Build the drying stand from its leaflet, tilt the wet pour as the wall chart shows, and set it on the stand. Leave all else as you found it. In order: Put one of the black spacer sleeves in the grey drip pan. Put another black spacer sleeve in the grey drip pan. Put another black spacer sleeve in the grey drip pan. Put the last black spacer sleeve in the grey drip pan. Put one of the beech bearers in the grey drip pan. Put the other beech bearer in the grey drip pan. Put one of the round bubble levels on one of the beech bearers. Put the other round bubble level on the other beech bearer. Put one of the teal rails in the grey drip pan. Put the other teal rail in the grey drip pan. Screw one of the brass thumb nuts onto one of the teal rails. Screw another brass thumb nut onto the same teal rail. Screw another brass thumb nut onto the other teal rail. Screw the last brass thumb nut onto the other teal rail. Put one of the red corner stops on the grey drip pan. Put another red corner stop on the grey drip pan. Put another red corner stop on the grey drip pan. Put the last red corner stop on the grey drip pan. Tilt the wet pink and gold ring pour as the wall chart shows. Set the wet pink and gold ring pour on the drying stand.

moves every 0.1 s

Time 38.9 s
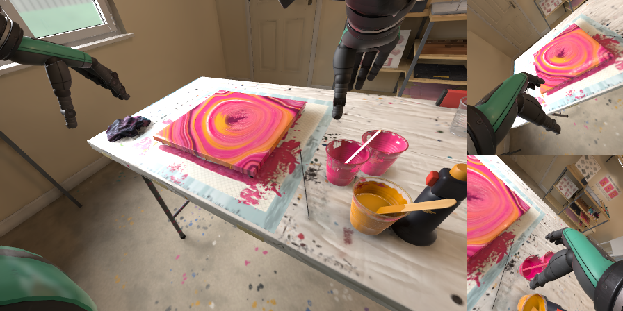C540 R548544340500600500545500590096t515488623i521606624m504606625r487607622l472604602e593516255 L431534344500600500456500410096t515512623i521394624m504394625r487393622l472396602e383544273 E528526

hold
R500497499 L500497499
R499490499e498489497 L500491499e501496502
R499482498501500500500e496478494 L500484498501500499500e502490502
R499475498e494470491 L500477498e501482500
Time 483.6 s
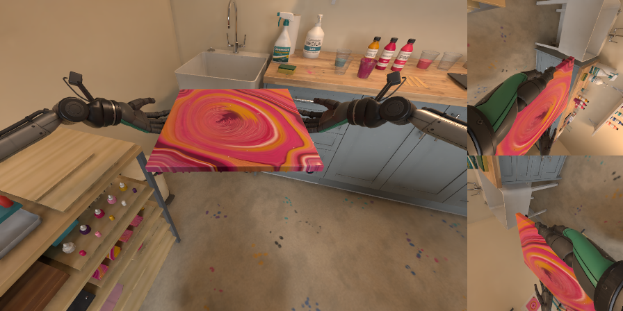C543 R551566380415486551511590543016t569588587i530615618m506622625r481614619l458597603e622546266 L453566381584487552513410457016t569413587i530386618m505378625r481385619l458403603e388555266 E500538

Lm501503501 B510498503
B510499503
Rm500497501 Ll500500501 B510499503
Rl500499501 B511498503
B511498503
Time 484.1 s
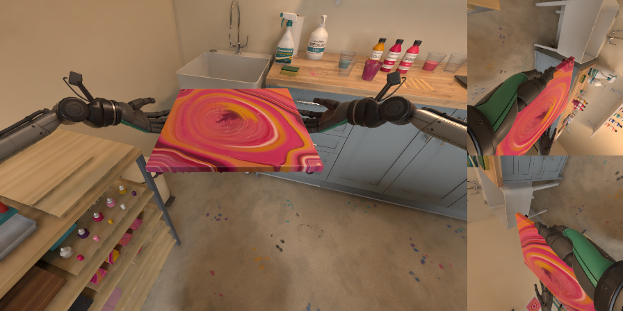C543 R551566380415486551511590543015t569588587i530615618m505622625r481614619l457597603e622546266 L453566381584487552513411457016t569413587i530386618m506378625r481385619l458402603e388555266 E500538

B511498503
B511498503
B510498503
B510498503
B510498503
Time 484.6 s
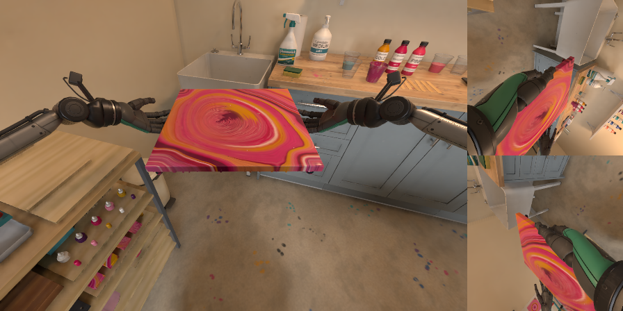C543 R551566380415486551511590543015t569588587i530614618m505622625r481614619l457597603e622546266 L453566381584487552513411457016t569413587i530386618m506378625r481385619l458402603e388555266 E500538

Ll500502500 B509499503
B508499502
Rm501498502 B507499502
B506499502
Rm501498501l501498501 B505499501
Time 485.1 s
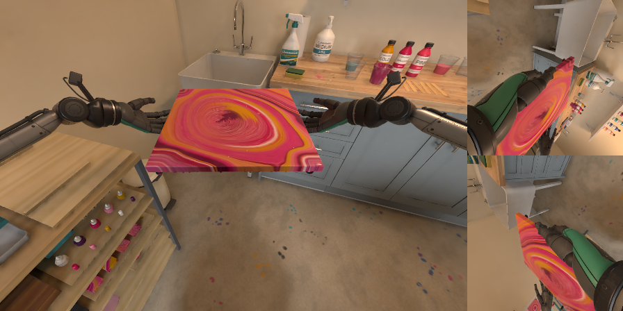C543 R551566380415486551511590543016t569588587i530614618m506622625r481614619l457597603e622546266 L453566381584487552513410457016t569413587i530386618m506378625r481385619l458404603e388555266 E500538

B504499501
Ll499500500 B503499501
hold
Rl500499500 Lm501502502 B502500500
Ll501500500 B506499502
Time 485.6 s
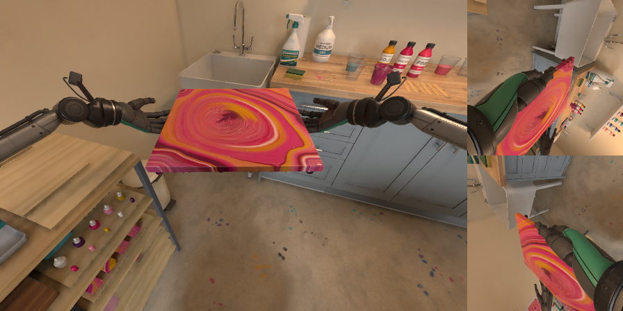C543 R551566380415486551511590543015t569588587i530614618m506622625r481614619l458597603e622546266 L453566381584487552513411457016t569413587i530386618m506377625r481385619l457403603e388555266 E500538

B511498503
B514497504
Rm500498500 Ll500500501 B511498503
Lm500504501
Rl500500501 Li499500501
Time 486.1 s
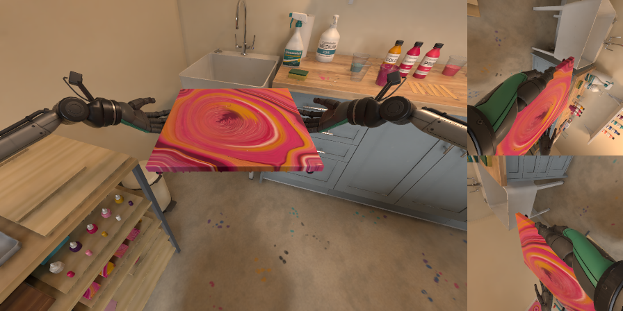C543 R551566380415486551511590542015t569588587i530615618m506622624r481614619l458597603e622546265 L453567381584488552513410458016t569413587i530386618m506378625r481385619l457402603e387555265 E500538

Rl500500501
Rl500499500 L500497497500500500500i500501500l501502500
Rm500498501 L501500501i500501500
hold
hold
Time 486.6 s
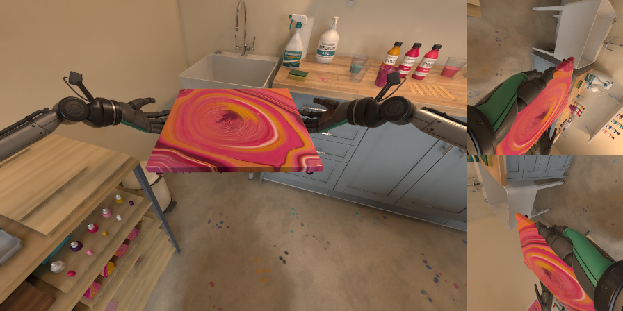C543 R551566380415486551511590543016t569588587i530615618m505622625r481614619l457597603e622546266 L453567381584488552513410458016t569413587i530386618m505378625r481385619l458403603e387555266 E500538

Lm501503501
hold
Rl501499501 Ll500500501
Li500500499
hold
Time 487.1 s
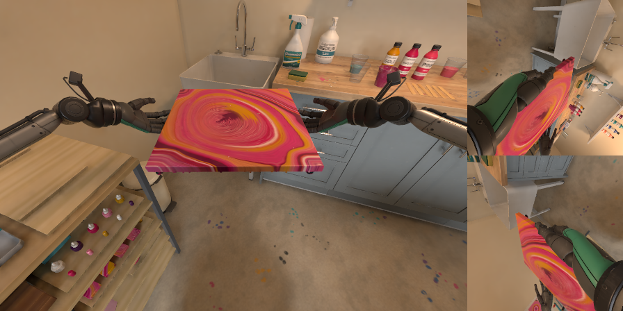C543 R551566380415486551511590543015t569588587i530615618m505622625r481614619l458597603e622546266 L453566381584488552513410458016t569413587i530386618m506378625r481385619l458402603e388555266 E500538

R500499499 L500499499
Rm500498502
R500497499 L500497499i500500501l500502500
R500491499e499500499 L500491499e502499499
R500484499e497497498 L500484499e505496498
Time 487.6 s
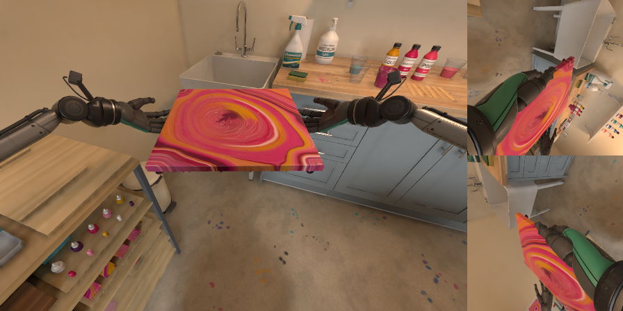C543 R551565381415486551511590543016t569588587i530614618m505623625r481614619l458597603e622548266 L453566382584488552513410458016t569413587i530385618m506378625r481385619l457403603e388556266 E500538

R500478498501500500500e496491497 L500477499501500500500e506491498
R500474498m501497501l500499500e496488498 L500474498e506488498
R500473499e495488499 L500472498m500502501e506487499
R500475500m501497500e495486499 L500474499e506485499
R500477500e496484499 L500477500l500500501e506483499
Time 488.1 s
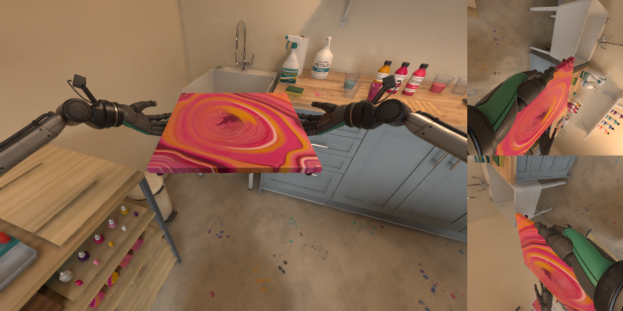C541 R551564385415486551511589543015t569588587i530614618m505622625r481614619l458597603e620554269 L453565385584487552513411457016t569413587i530386618m505378625r481385619l457403603e391562270 E500538

R500478499e496484499 L501479500e505483499
R500477499e496484499 L500477500m501503501e505484499
R500478499l500500501e496484499 L500478499l501501500e505484499
R499478499e496484499 L500478499e505483499
R500479499e496484499 L500478499e505483499
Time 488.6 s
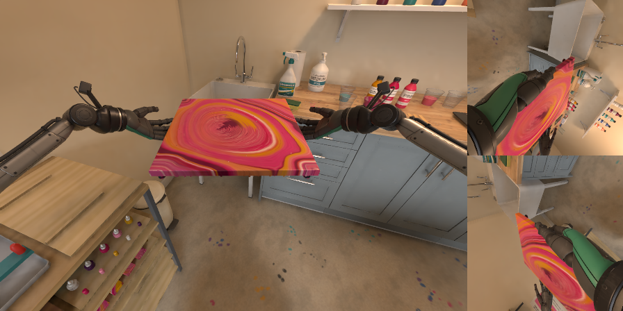C539 R551565387415486551511589544015t569588587i530614618m506622625r481614619l457598603e618557271 L453566388584487552513411457016t569413587i530386618m505378625r481385619l457403603e394564272 E500538

R500479499e496484499 L500478500m501502501e505483499
R500478500e496484500 L500478500e505483500
R500479500l500498500e496485500 L500479499e505484499
R500479499e495486500 L500479499e505485499
R500479499e495487500 L500479499e506485499
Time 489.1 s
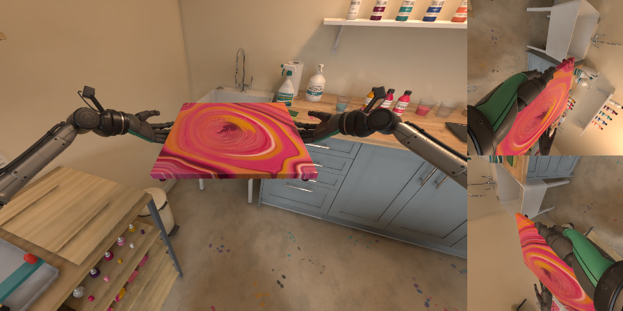C538 R551566389415486551511589544015t569588587i530614618m506621625r481614619l457597603e616562273 L453567390584487552513411457016t569413587i530386618m505378625r481385619l458402603e396569273 E500538

R500483499m501499501l501499501e494488499 L500482499e507487499
R500489499499500500500e494494499 L500488499e507492499
R500495499e495501500 Le505499500
Rm500498501 L500500500
hold
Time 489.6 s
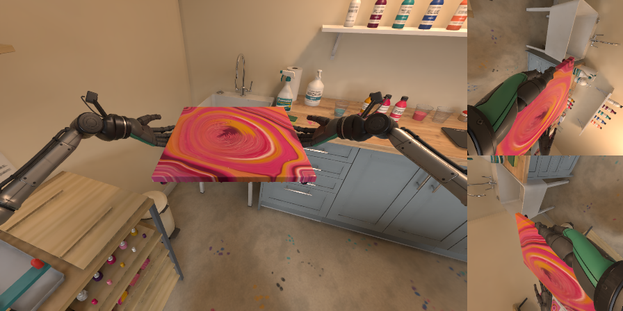C538 R551569390415486551511590543015t569588587i530614618m506622625r481614619l458597603e613566273 L453570391585488552513410458016t569413587i530385618m505378625r481385619l458402603e399572274 E500538

hold
Ll500501501
hold
R500496498 L500496497
R500493496l501499500 L500493496
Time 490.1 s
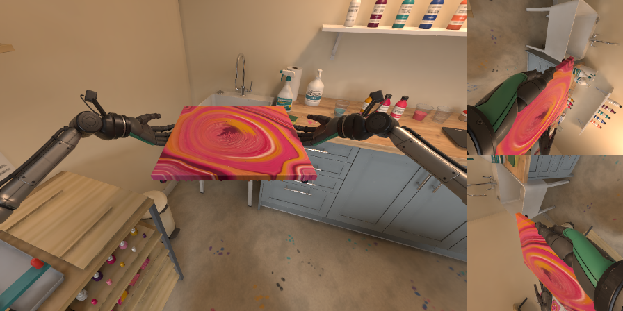C538 R551568389415486551511590543015t569588587i530614618m505622625r481614619l458597603e613566273 L453569390585488552513410457016t569413587i530385618m505378625r481385619l457403603e399572274 E500538

R500489493 L500489493
R500485490m501499501l500499500 L500485490
R499481488 L499482488
R500478485 L500478486l501502500
R500475483 L500474484
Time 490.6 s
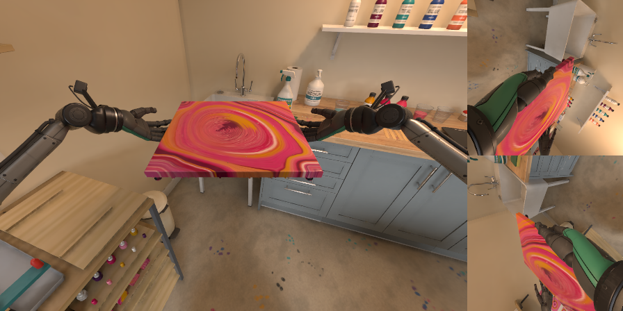C538 R551561385415486551511590543016t569588587i530614618m506623625r481614619l458597603e617563270 L453562386584488552513410458016t569413587i530385618m505378625r481385619l458403603e395570271 E500538

R500472481m500497500 L500471482500500500500
R499470481500500500500 L499471481
R499472482 L499473482m502503500l500499500
R499476484l501500500 L499476484
R500479487m501498501 L499479487
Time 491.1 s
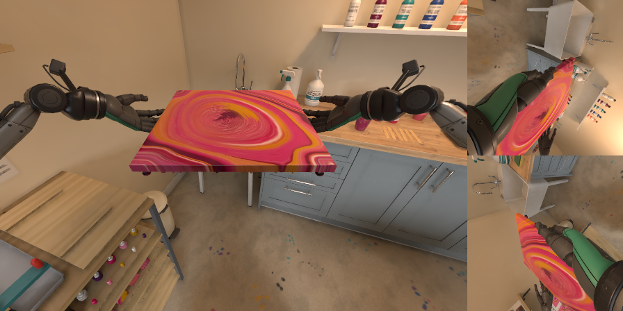C538 R551547375416486552511590543015t569588587i530614618m505622625r481614619l458597603e622557266 L453547377584487552513410458016t569413587i530386618m506379624r481385619l458402603e390565268 E500538

R500482489 L499482489m501502501l500501500
R500487491 L500486492500501501500
R501491494l500499501 L500491494
R501495497 L500494497
Rm501499501
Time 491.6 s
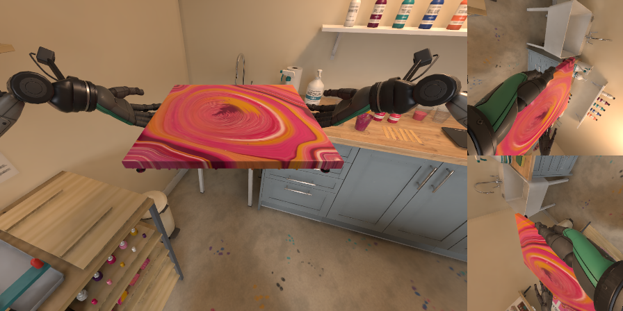C538 R551542372416486552511590543015t569588587i530614618m505621625r481614619l457598603e623555264 L453542374585488552513410458016t569413587i530386618m506378624r481385619l458403603e389562267 E500538

hold
Lm501502502l500500501
hold
B503500500
B509500500
B515500499
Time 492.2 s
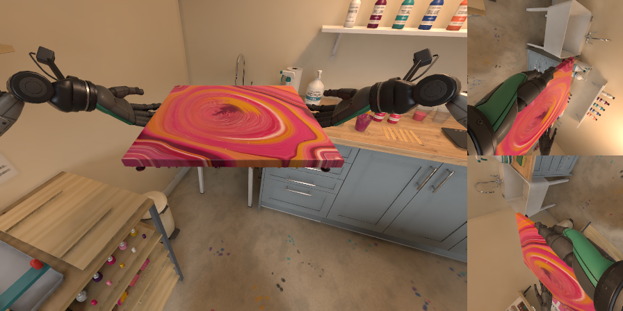C538 R551542372416486552511590543016t569588587i530614618m506622625r481614619l457598603e623555265 L453542374585488552513411457016t569413587i530386618m506378625r481385619l457402603e389562268 E500538

Ll501502500 B515500499
hold
hold
Lm501503501 B501500500
hold
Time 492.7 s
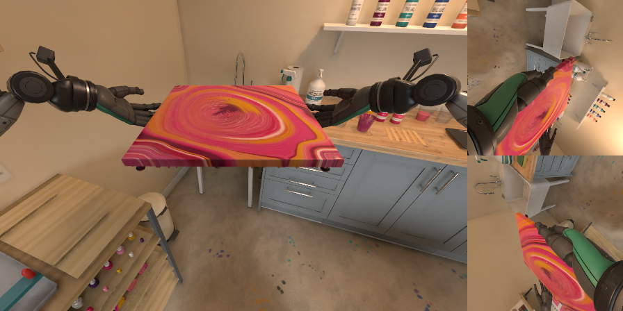C538 R551542372415486551511590543016t569588587i530614618m506622625r481614619l457598603e623555263 L453543374585488552513410458016t569413587i530386618m506377625r481385619l458404603e389562266 E500538

Rm501497500l501498501 Ll500500501 B502500500
Lm501503500 B503500500
B504500500
Rm500499501l501499500 B504500500
Ll500501500 B505500500
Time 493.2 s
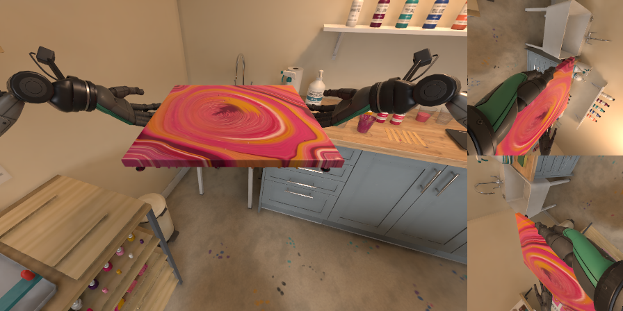C538 R551543372415486552511590542015t569588587i530614618m506622624r481614619l458597603e623555263 L453543374585488552513410458016t569413587i530386618m506379624r481385619l458403603e389562266 E500538

B505500500
B506500500
B506500499
Lm501502501 B507500499
B508500500
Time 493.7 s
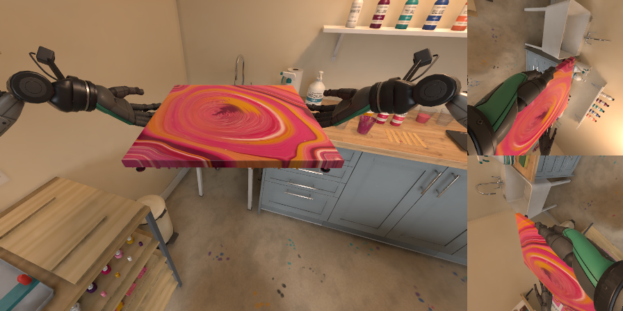C538 R551542372416486552511590543015t569588587i530614618m505622625r481614619l458597603e623555264 L453542374585488552513410458016t569413587i530386618m506378624r481385619l457403603e389562267 E500538

Rl500500501 Lm500502502 B509500500
B508500500
R500498498 B508500500
Rl500499500 B509500500
Lm501503501 B510500499
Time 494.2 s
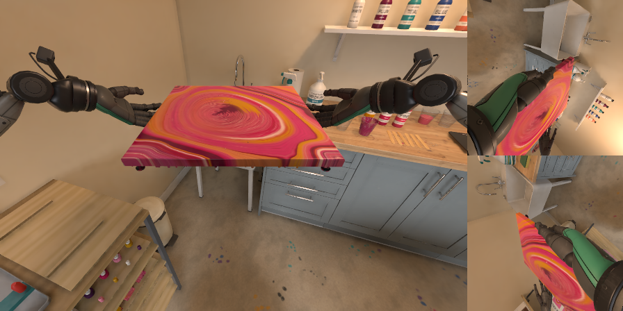C538 R551542372415486552511590543015t569588587i530614618m505622625r481614619l458598603e623555264 L453542374585488552513410458016t569413587i530386618m505377625r481385619l457403603e389562267 E500538

Rl500499500 B510500499
B510500499
B511500500
Rm501498501l500498500 Lm502503501 B511500500
B511500500
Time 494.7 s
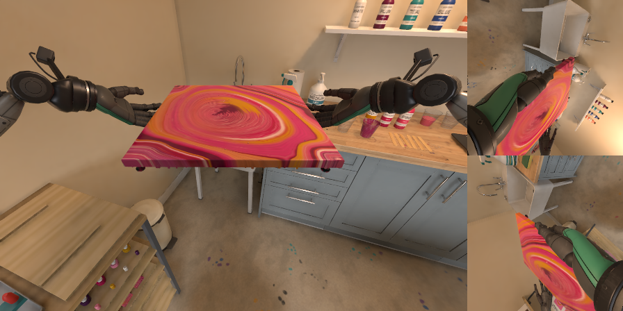C538 R551542372415486552511590543015t569588587i530614618m505622625r481614619l457597603e623555264 L453542374585488552513410458016t569413587i530386618m505378625r481385619l457403603e389562267 E500538

B511500499
Ll501500500 B512500499
Rl501500501 B511500500
B511500500
B511500499
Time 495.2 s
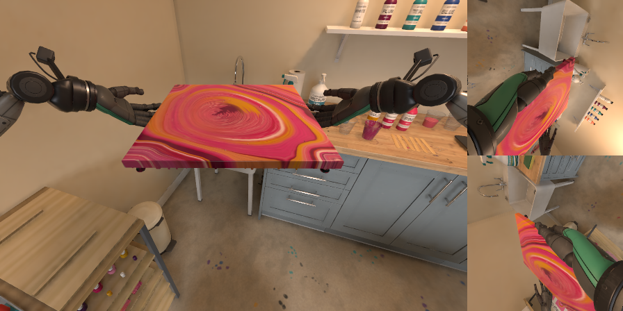C538 R551542372416486552511590543015t569588587i530614618m506622625r481614619l457598603e623555264 L453543374585488552513410458016t569413587i530386618m506378625r481385619l458402603e389562267 E500538

Ll500501500 B512500499
Lm500503501 B512500500
B511500500
B511500500
Ll500500501 B511500499
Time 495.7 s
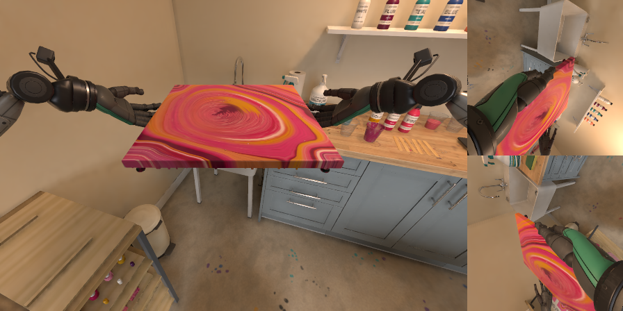C538 R551542372415486552511590543015t569588587i530614618m506622625r481614619l458598603e623555264 L453543374585488552513410458016t569413587i530386618m505378625r481385619l458403603e389562267 E500538

Rl501498501 B511500499
Ll500501501 B510500500
B510500500
B510500500
B509500499
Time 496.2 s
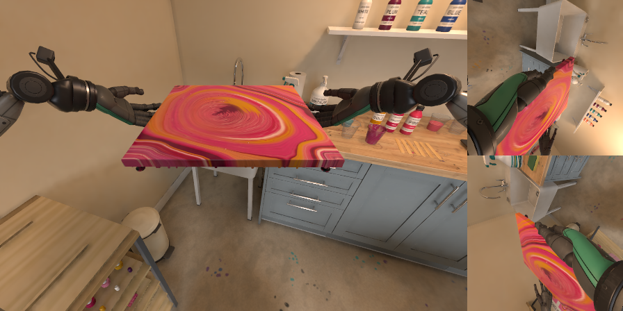C538 R551542372415486552511590543015t569588587i530614618m506622625r481614619l458597603e623555264 L453542374585488552513410458016t569413587i530386618m505378625r481385619l457402603e389562267 E500538

Rl500499500 B509500500
B508500500
B508500500
Lm501502502l500502500 B508500499
B507500499
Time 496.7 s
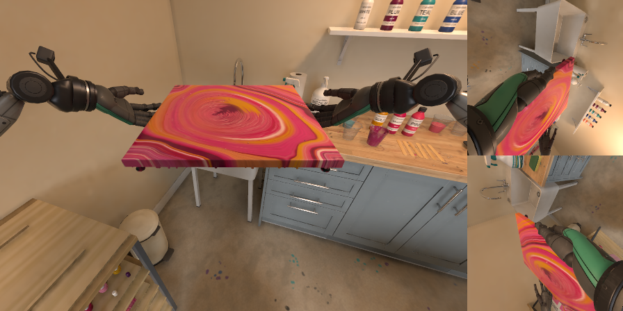C538 R551542372415486552511590543015t569588587i530614618m506622625r481614619l458597603e623555264 L453542374585488552513410458016t569413587i530386618m505378625r481385619l457403603e389562267 E500538

B506500500
Rl500500501 B506500500
Rm500498501 Lm502503501 B506500500
Lm502504501l501500500 B505500500
B504500500
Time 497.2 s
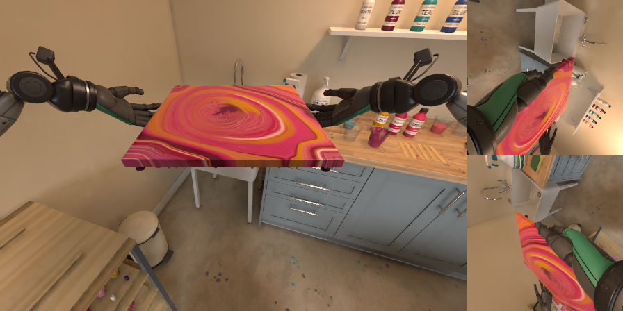C538 R551542372415486552511590543015t569588587i530614618m505622625r481614619l457598603e623554264 L453542374585488552513410458016t569413587i530386618m506378625r481385619l458404603e389562267 E500538

Rl500498500 Lm501504501 B503500500
B503500500
Ll500500501
Rl501499500 Lm501503501 B502500500
hold
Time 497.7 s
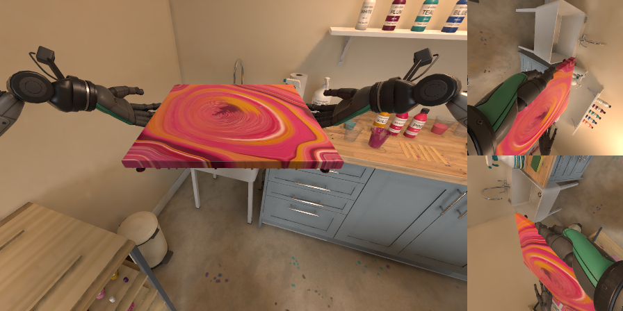C538 R551542372415486552511590543015t569588587i530614618m505622625r481614619l457597603e623555264 L453542374585488552513410458016t569413587i530386618m506379625r481385619l458402603e389562267 E500538

Rm501498500 Ll500501500 B502501500
B506501499
Lm500502500 B513500499
B516499499
Rl500499501 B512500500
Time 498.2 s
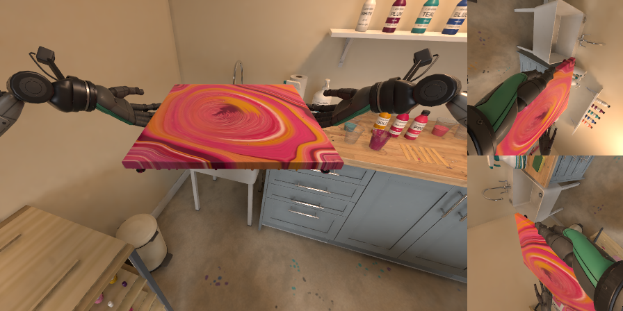C538 R551542372416486552511590543015t569588587i530614618m506621625r481614619l458597603e623555265 L453542374585488552513410457016t569413587i530386618m505379624r481385619l457402603e389562268 E500538

hold
Rm500499501 Lm501502501 B502500500
Rl501499501
Lm501502502l500501501 B501500500
B502500500
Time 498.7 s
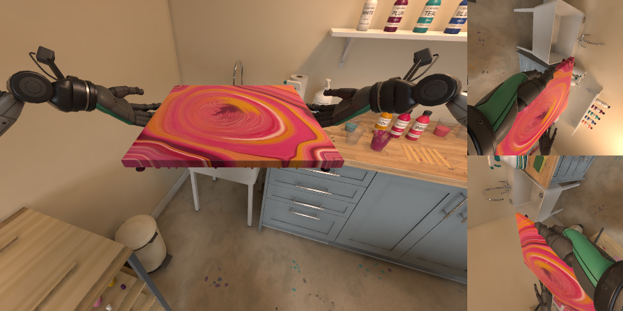C538 R551542372415486551511590543015t569588587i530614618m505622625r481614619l458598603e623555265 L453542374585488552513411457016t569413587i530386618m505378624r481385619l457402603e389562268 E500538

B504500500
Rm501498501 B504500500
B505500500
Lm501503501 B505500500
B505500499
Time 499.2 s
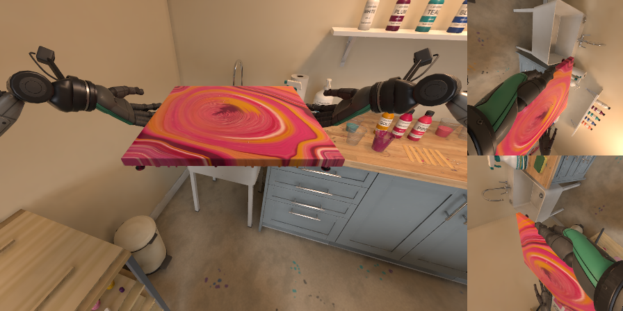C538 R551542372415486552511590543016t569588587i530614618m506622625r481614619l458597603e623554264 L453543374585488552513410458016t569413587i530386618m505377625r481385619l457403603e389562266 E500538

B505500499
Lm501503501 B507500500
B508500500
Rl500499500 Ll501501500 B508500500
B508500500
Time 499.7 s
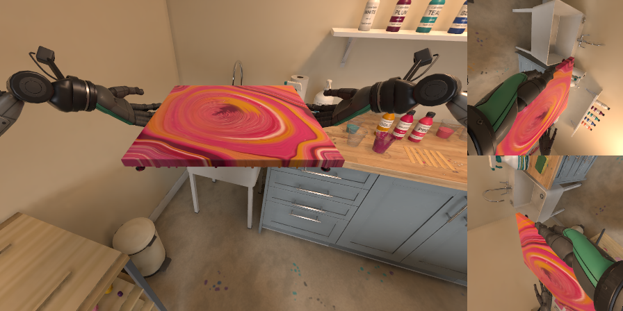C538 R551542372415486552511590543015t569588587i530614618m506622625r481614619l458597603e623554264 L453542374585488552513410458016t569413587i530386618m505378625r481385619l457403603e389562267 E500538

Rm501497501 B509500500
B509500499
Lm501503501 B509500499
Ll500501500 B510500500
B510500500
